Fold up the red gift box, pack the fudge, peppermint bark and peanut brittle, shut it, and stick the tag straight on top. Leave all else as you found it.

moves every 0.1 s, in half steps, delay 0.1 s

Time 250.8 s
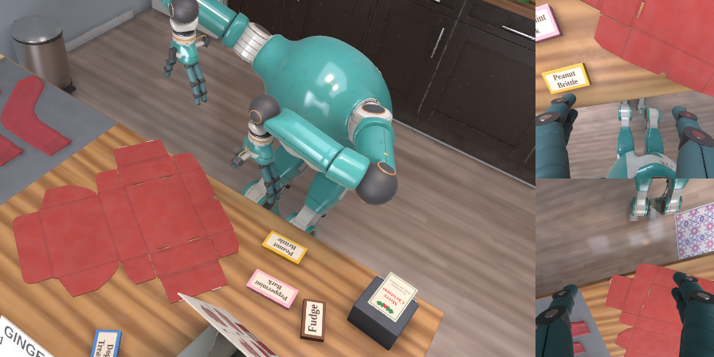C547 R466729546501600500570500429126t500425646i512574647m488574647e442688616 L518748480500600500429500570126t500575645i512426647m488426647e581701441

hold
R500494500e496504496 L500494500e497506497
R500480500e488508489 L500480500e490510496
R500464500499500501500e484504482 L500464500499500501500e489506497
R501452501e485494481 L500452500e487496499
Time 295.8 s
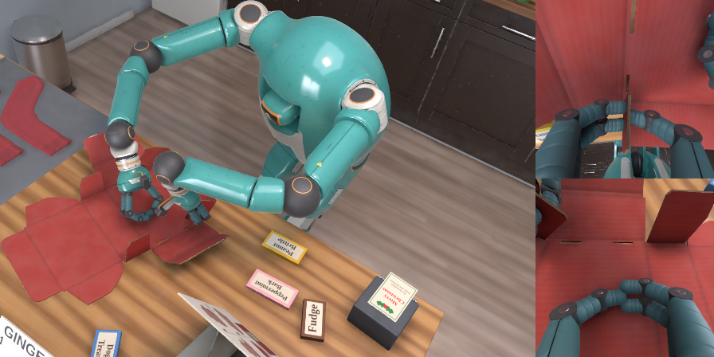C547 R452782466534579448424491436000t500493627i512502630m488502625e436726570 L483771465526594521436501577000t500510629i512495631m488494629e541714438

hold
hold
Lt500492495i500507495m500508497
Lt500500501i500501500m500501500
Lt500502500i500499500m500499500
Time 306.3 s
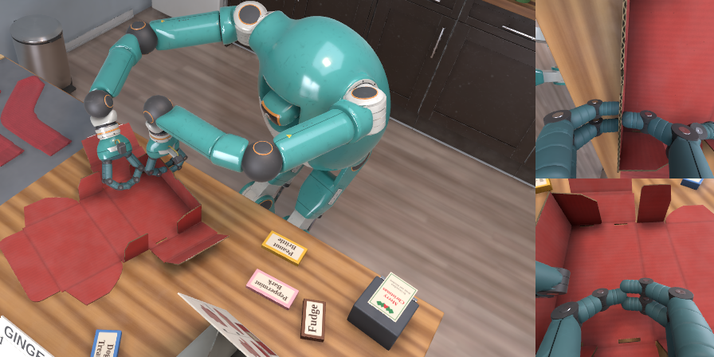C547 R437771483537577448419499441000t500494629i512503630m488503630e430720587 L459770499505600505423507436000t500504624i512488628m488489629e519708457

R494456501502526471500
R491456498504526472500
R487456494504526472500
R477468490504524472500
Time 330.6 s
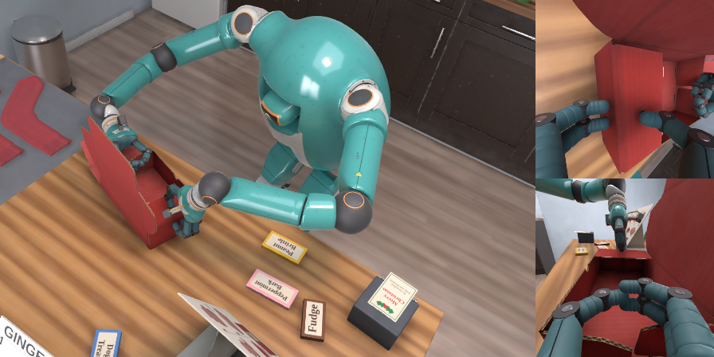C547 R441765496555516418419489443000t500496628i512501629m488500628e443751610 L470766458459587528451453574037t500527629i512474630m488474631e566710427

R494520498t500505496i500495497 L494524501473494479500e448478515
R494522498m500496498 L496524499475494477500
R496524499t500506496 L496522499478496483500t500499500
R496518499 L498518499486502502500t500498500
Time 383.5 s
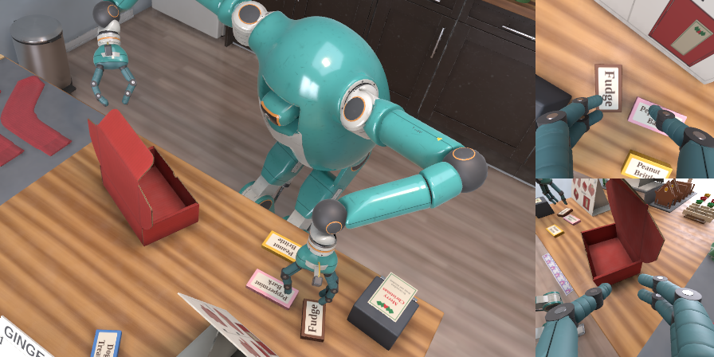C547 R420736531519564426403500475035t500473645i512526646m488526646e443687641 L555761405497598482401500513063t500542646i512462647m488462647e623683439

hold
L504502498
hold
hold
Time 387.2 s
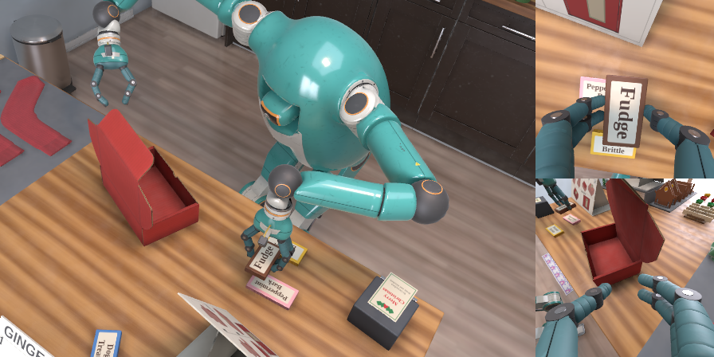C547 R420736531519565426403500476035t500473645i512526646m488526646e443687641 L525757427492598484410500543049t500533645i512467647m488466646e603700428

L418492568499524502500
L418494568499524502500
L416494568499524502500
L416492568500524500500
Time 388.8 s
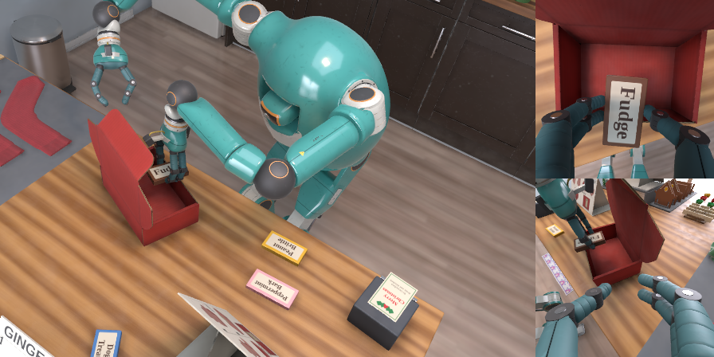C547 R420736531519565426403500475035t500473645i512526646m488526646e443687641 L460754488484598488442500582049t500533645i512467647m488466646e527712449

hold
hold
L480510487
L463522476
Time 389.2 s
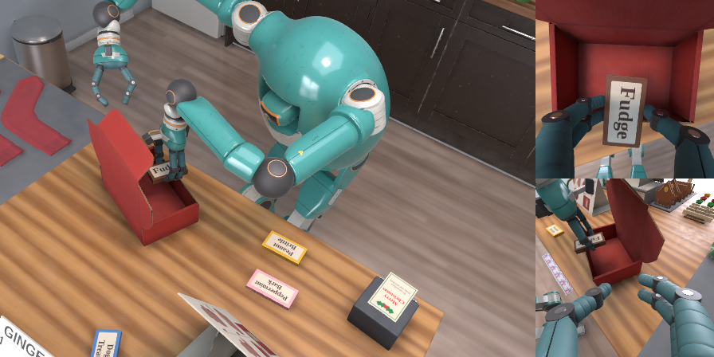C547 R420736531519565426403500475035t500473645i512526646m488526646e443687641 L460754488483598488442500582049t500533645i512467647m488466646e527712450

L460534476501500498500
L466540478502500497500
L477548484
L485554490501500498500
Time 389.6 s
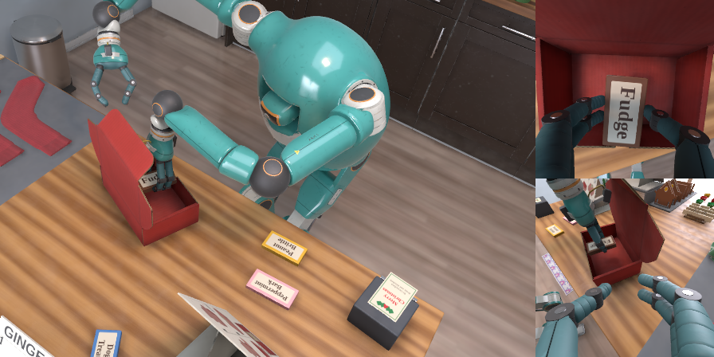C547 R420736531519565426403500476035t500473645i512526646m488526646e443687641 L453761483485598489442500581049t500533645i512467647m488466646e525714452

L489558494
L491554495
L495538496
L498522499
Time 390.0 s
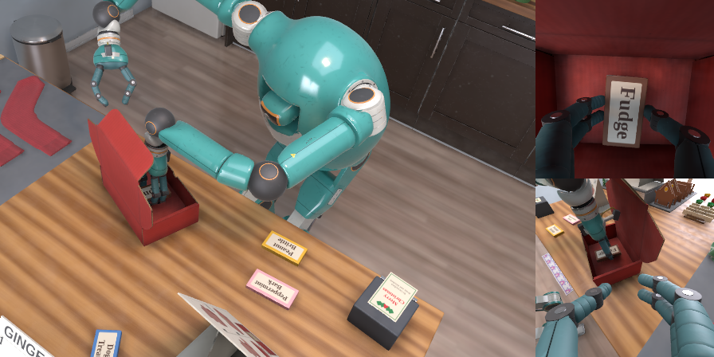C547 R420736531519565426403500476035t500473645i512526646m488526646e443687641 L450773481486598490442500582049t500533645i512467647m488466646e524720454

L500512500
L500512500
hold
hold
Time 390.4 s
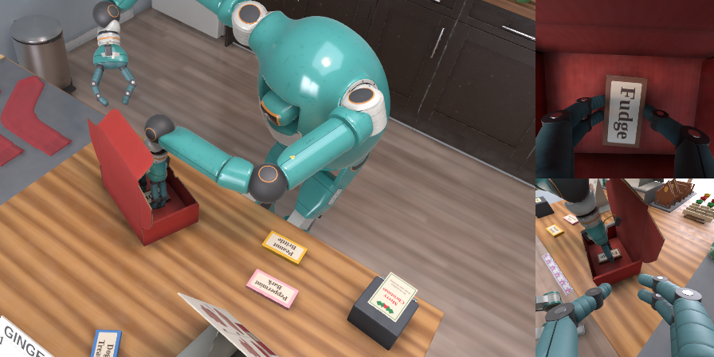C547 R420736531519565426403500475035t500473645i512526646m488526646e443687641 L450777481486598490442500582049t500533645i512467647m488466646e524722454

hold
Lt500494499i500506499m500503499
L500502500t500499500i500501500m500500501
Lt500502500i500498500m500498500
Lt500503500i500497500m500497500
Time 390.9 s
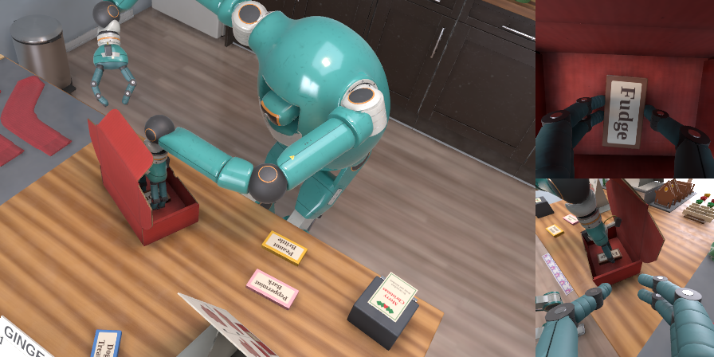C547 R420736531519565426403500475035t500473645i512526646m488526646e443687641 L450777481486598490442500582050t500533645i512467647m488466646e524722454

Lt500503500i500496500m500496500
Lt500508500i500493500m500491500
Lt500512500i500489500m500485501
Lt500510500m500483500
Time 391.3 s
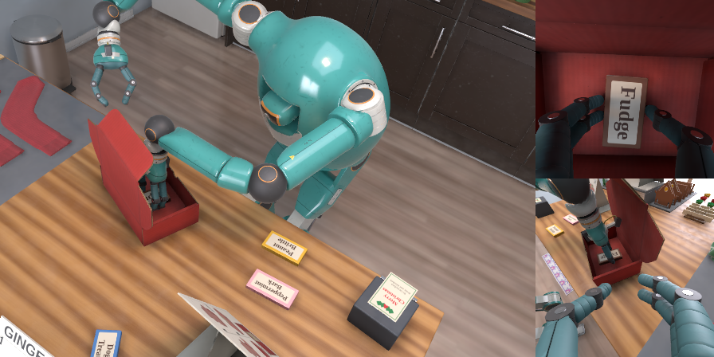C547 R420736531519565426403500475035t500473645i512526646m488526646e443687641 L450777481486598490442500582058t500538645i512463647m488463646e524722454

Lm500485500
Lm500489500
L511480506
L528442517
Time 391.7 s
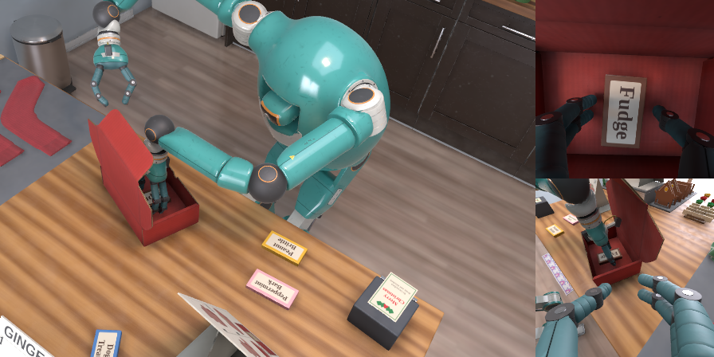C547 R420736531519565426403500475035t500473645i512526646m488526646e443687641 L450777481486598489442501582080t500547645i512454647m488448646e524722454

L540414521500504500500m500506500
L550408521501512498500m500508500
L556424500501520498500m500508500
L565442469501526498500
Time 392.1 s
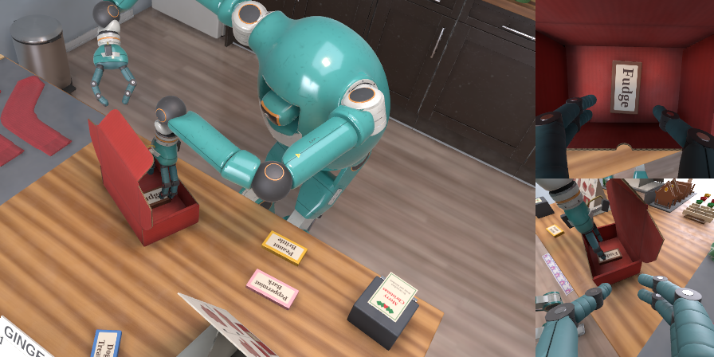C547 R420736531519564426403500475035t500473645i512526646m488526646e443687641 L457762485486598490445500584079t500548645i512454647m488449646e527715450

L569468442501528498500
L568486424501528498500
L564496418500528497500m500501500
L566500419500530497500
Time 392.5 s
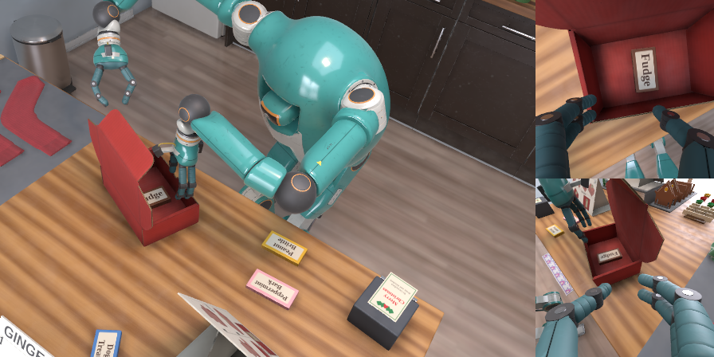C547 R420736531519564426403500475035t500473645i512526646m488526646e443687641 L472753475484599494463500593077t500548645i512454647m488453646e541712438

L572504422500530497500
L577508428500528500500
L579512432500528500500
L579512435501528498500
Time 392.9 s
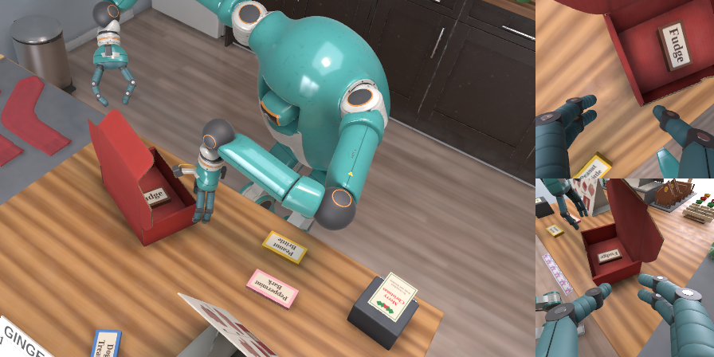C547 R420736531519564426403500475035t500473645i512526646m488526646e443687641 L487754458484599497484500599077t500548645i512454647m488453646e562711428

L582512435500528497500
L582512435498528499500
L580510433500530500500
L580510433501530498500
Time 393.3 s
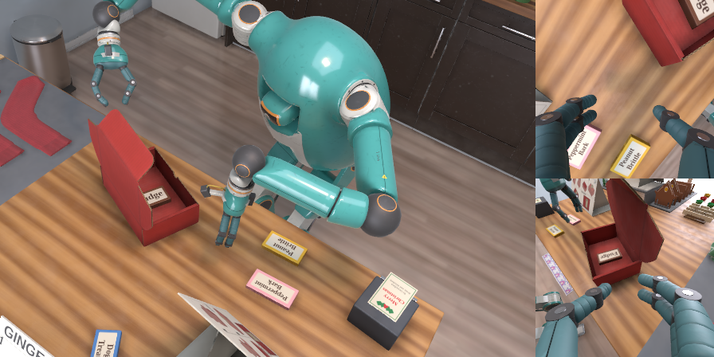C547 R420736531519564426403500475035t500473645i512526646m488526646e443687641 L505757444485599500505501600077t500548645i512454647m488453646e586708425

L580512433500528497500
L580512433498528499500
L580512433500530500500
L580512433500530500500
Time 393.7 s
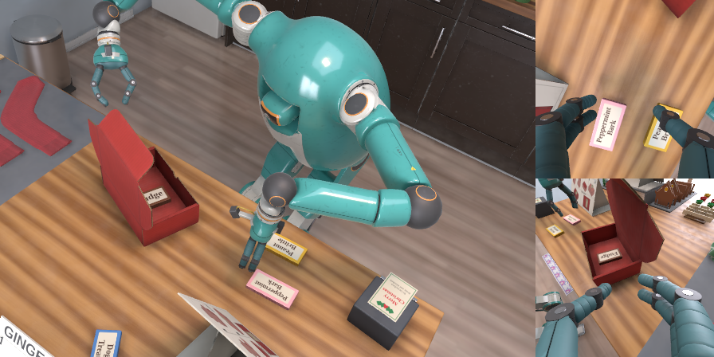C547 R420736531519564426403500475035t500473645i512526646m488526646e443687641 L523759430486599503526501596077t500548645i512454647m488453646e605701428

L571510442501526498500
L557508453501520498500
L536506470498514499500
L516502487
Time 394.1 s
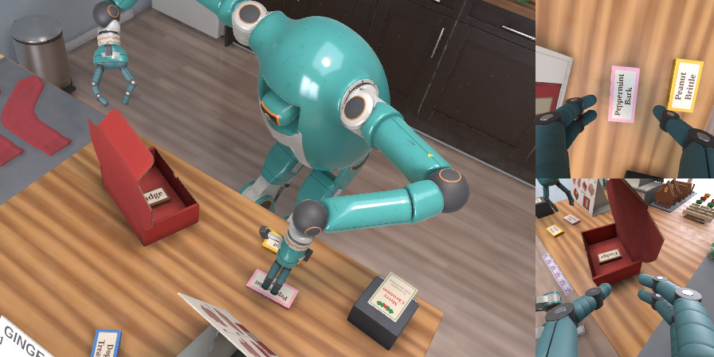C547 R420736531519564426403500475035t500473645i512526646m488526646e443687641 L538761417488599507544500590077t500548645i512454647m488453646e617693433

L504500498
L500500500500500500500
hold
hold
L495522503
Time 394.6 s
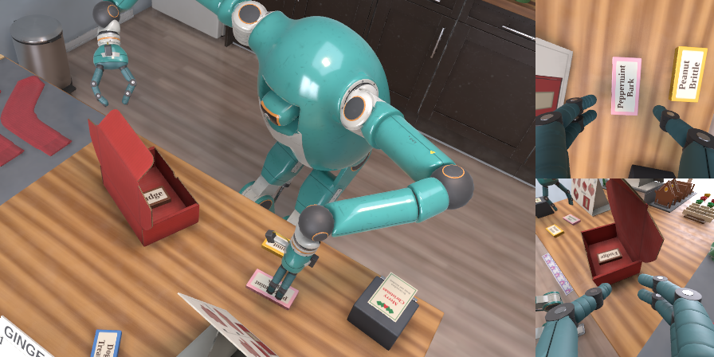C547 R420736531519565426403500475035t500473645i512526646m488526646e443687641 L540761416488599506547500588077t500548645i512454647m488453646e618691434

L491544505
L493554505
L495552503e492516494
L499552502
